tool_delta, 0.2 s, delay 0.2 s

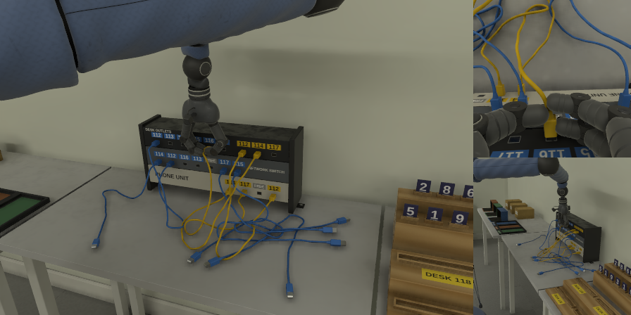R -113 443 1078, -1 99 11, -90 -6 43, 1, tips 0 -15 158, 15 3 160, -15 14 162. Base. Camera 624, -1 39 92, 100 4 0

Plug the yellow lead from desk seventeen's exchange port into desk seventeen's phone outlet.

R494500500500500497499t500522486i500483488m500479487 B500500500
